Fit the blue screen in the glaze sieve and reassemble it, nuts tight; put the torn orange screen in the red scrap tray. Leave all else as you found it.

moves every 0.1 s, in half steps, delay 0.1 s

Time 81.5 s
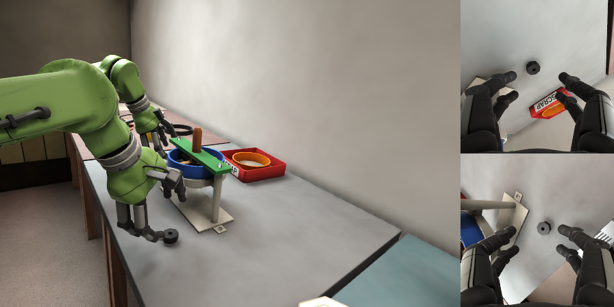C520 R474570347530587540468548418064t518460647i518540647m482540647r482460646e410519259 L456570429541587527507467594065t518541647i518460647m482460647r482540647e367531370

R508512509475488510500t500512500i500488500m500488500r500512500e538538556 L511514507488504523500t500488500i500512500m500512500r500488500
R511520514463482518500t500507500i500492500m500492500r500507500 L514520511480504532500t500495500i500504500m500504500r500496500
R514526520455478524500t500505499i500493499m500493499r500507499 L520526515472504541500t500495499i500507499m500508499r500492499
R514532520455476527500t500502500i500498500m500498500r500502500 L520532515471506544500t500497500i500502500m500503500r500497500
R511534517462480523500t500502500i500497500m500497500r500503500 L517534512475506536500t500497499i500503499m500504499r500497499
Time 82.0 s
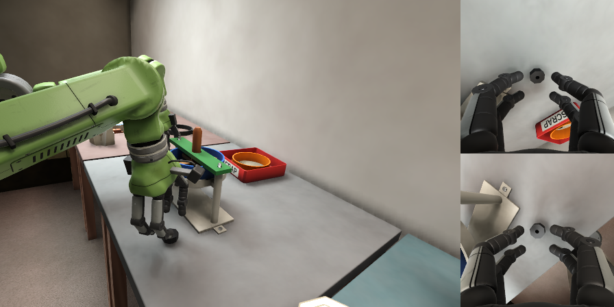C520 R476576349512598516476519405038t518473646i518527646m482527646r482473646e421528275 L458575431517598511517486598041t518528647i518472646m482472647r482528647e383531380

R506536511473484517500t500507499i500490498m500490498r500509498 L511536507482504525500t500492498i500510497m500510497r500490497
R501534504485490510500t500501500i500498500m500498500r500502500 L503534500490502516500t500499500i500501500m500502500r500499500
R499528498494496505500t500507498i500491498m500491498r500509498 L497528497t500495499i500507499m500507498r500492498
R497520497t500498501i500504501m500503501r500497501 L497518497t500502501i500497502m500496502r500503502
R497512497t500501501i500500501m500500501r500500501 L497510497t500499501i500500501m500500501r500500501
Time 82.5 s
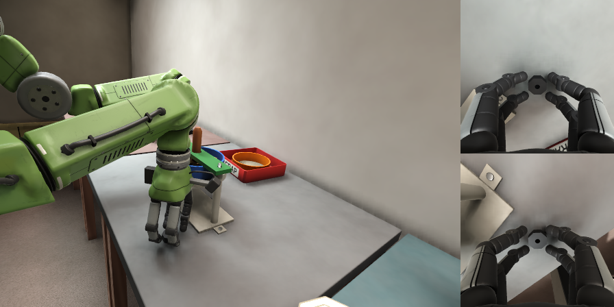C520 R477585350500600500485500401025t518479645i518520645m482520645r482480645e432531289 L460584432500600500521500598029t518522646i518478645m482479645r482521645e396529389

Rt500505501i500496501m500496501r500504501 L499506498t500495501i500504501m500505501r500496501
Rt500512501i500489501m500489501r500510501 Lt500489500i500511500m500511500r500489500
Rt500508500i500492500m500492500r500508500 Lt500488500i500511500m500511500r500489500
Rt500505498i500493498m500493498r500507498 Lt500498499i500503499m500503499r500497499
Rt500509496i500487495m500487495r500514495 Lt500495498i500508497m500509497r500492497
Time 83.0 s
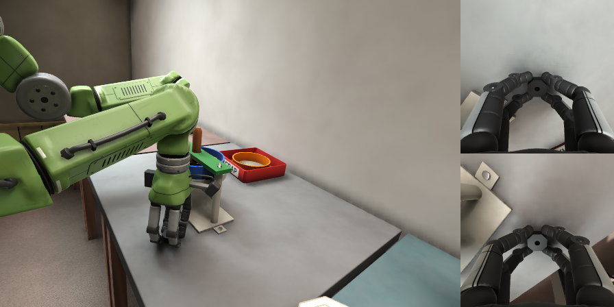C520 R477586350500600500485500401010t518487647i518513647m482514647r482486646e431531289 L460586432500600500521500598011t518513647i518486646m482486647r482513647e396530389

Rt500512495i500483493m500483493r500517493 Lt500490495i500514493m500515493r500485493
Ri500485494 Lt500491497i500512496m500513495r500487495
Rt500508497i500488495m500489495r500511495 L500498500m500510496r500489496
Rm500490496 Lm500510496
Rr500511496 Li500511495r500490496
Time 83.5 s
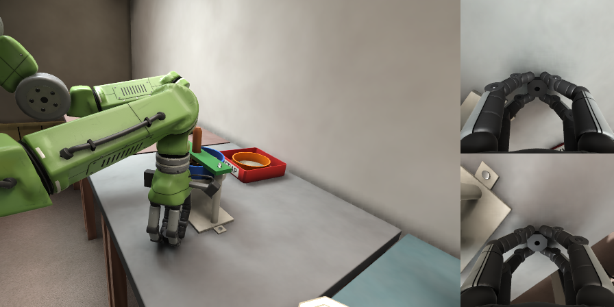C520 R477586350500600500485500401006t519489646i518511646m482511645r482489645e431531289 L460586432500600500521500598007t519511645i518488645m482490645r482511645e396530389

Li500512495
Lt499492497m500511496r500489495
Lm500511495
Lt500491496i500512495r500488495
Li500513495m500512495
Li500513494
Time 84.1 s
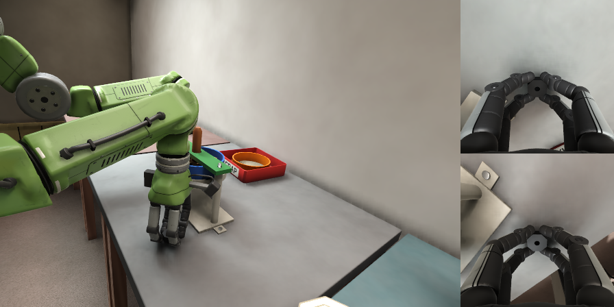C520 R477586350500600500485500401006t519489646i518511646m482511646r482489646e431531289 L460586432500600500521500598007t519511646i518488645m482490645r482511645e396530389

L497498500t499491496i500514494r500487494
R499494498 L497494500i500515493
R499488498 L499486498500498500500t499490495
R500472500500494500500 L499474496500486500500i500516493m500511495r500487494
R500456500500484500500 L501460494500472500500r500486494
